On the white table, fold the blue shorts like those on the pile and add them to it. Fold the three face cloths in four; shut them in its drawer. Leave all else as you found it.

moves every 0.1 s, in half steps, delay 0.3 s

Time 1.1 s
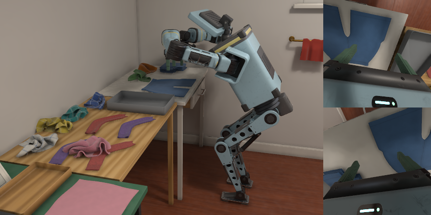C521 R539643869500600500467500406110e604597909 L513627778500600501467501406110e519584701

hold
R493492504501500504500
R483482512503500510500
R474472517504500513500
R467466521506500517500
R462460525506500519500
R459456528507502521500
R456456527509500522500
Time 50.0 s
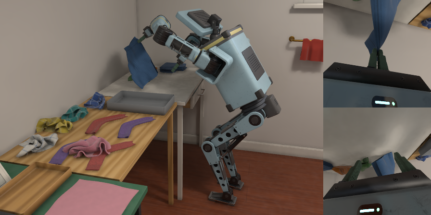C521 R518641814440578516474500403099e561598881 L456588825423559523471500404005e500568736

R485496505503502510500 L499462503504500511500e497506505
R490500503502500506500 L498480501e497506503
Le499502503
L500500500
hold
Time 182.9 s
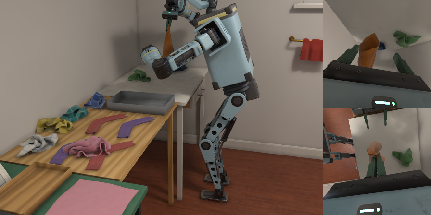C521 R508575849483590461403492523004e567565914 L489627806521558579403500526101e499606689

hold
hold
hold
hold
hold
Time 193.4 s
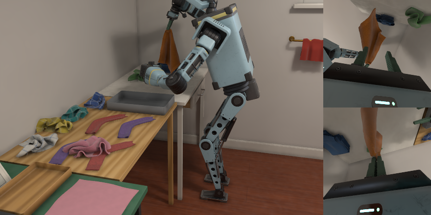C521 R508574847462592511468498405004e561546907 L487627796529506596404500529051e519627682

hold
hold
hold
hold
hold
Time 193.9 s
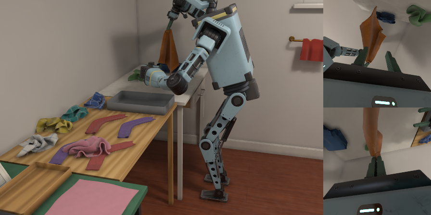C521 R508574847460591510474500403004e562546908 L487627796529503596404500529051e519628682

hold
hold
hold
hold
hold
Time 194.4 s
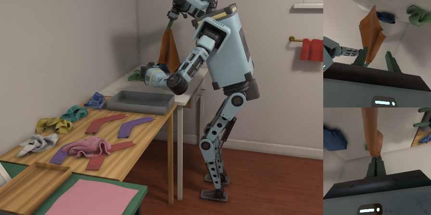C521 R508574847460591510474500403004e562546908 L487627796529503596404500529051e519628682

hold
hold
hold
hold
hold
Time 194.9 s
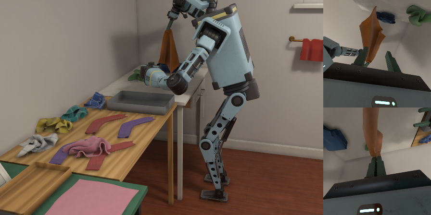C521 R508574847460591510474500403004e562546908 L487627796529503596404500529051e519628682

hold
hold
hold
hold
hold
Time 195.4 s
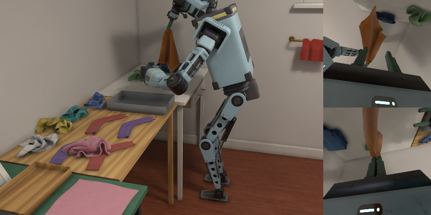C521 R508574847460591510474500403004e562546908 L487627796529503596404500529051e519628682

hold
R498500501500494500500 L501500502
R496500499500488500500 L504500505500498500500
R496500501500486500500 L504500507
R498500501501486502500 L506502506500498500500
R496500501501484502500e511500507 L507500508e499496498
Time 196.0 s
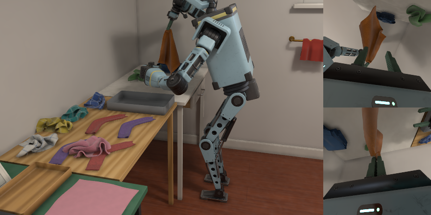C521 R508574847459591509477500403004e562547908 L487627796528503596404500528051e520628682

R496500501500482500500 L507500508500496500500
R496500501500482500500 L504500507
R496500501500482500500 L505504509500496500500
R496498499500480500500 L506500511
R496500499500480500500 L507500508500498500500
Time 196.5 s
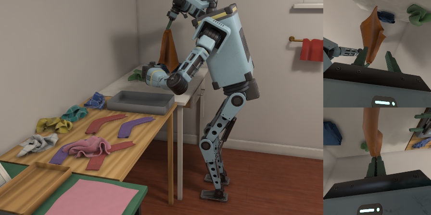C521 R507574847458591503492500400004e565548910 L489627798526503597403500526051e520628682

R496500501500480500500 L507500508500496500500
R496500501500478500500 L508502510
R496500501500478500500 L508502510500496500500
R494500502500478500500 L506500511
R494500502500478500500 L508500510500496500500
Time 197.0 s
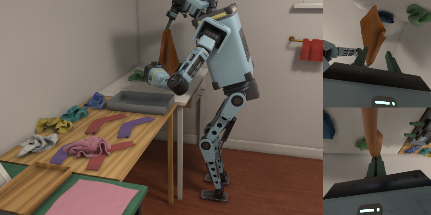C521 R506574847458591496510500401004e566551912 L490627801523503597403500523051e521629683

R496500499500478500500 L508500510500496500500
R496500499500476500500 L508502510500496500500
R496500501500476500500 L508502510501496502500
R497500503500478500500 L508502510500496500500
R496500501500478500500 L506500511500496500500
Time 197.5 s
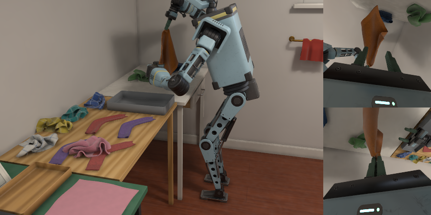C521 R504574847460591487531500405004e567554913 L492627803519503598402500519051e521629683

R496500501500476500500 L508500510500496500500
R496500501500476500500 L508500510500496500500
R496500501501478502500e503502501 L508502510500496500500
R496500501501478502500 L508502510500496500500
R496498501500478500500 L508500510
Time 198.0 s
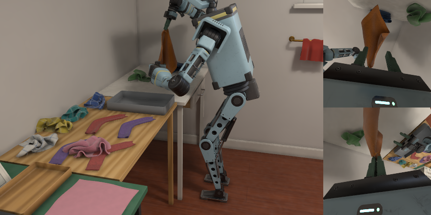C521 R503574848464591478551500414004e568556914 L494628806515503599401500515051e522630684

R496498501500478500500 L506500511500496500500
R496502501500480500500 L505502509
R498500501500480500500 L507502508498496501500
R498498501500480500500 L507500508
R498500501500480500500 L505500509500498500500
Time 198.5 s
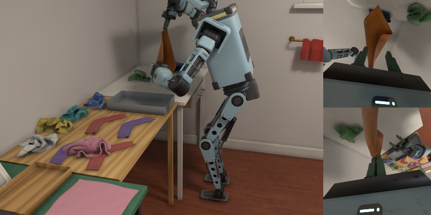C521 R502574848468591472567500426004e568558914 L496628809512503599401500512051e522631684

R496502501500482500500 L505500509500498500500e496496501
R497500503500484500500 L504500507500496500500e496494499
R499498503500484500500 L504500507e496496499
R498500501500484500500 L506504506500498500500
R498500501500486500500 L504500505
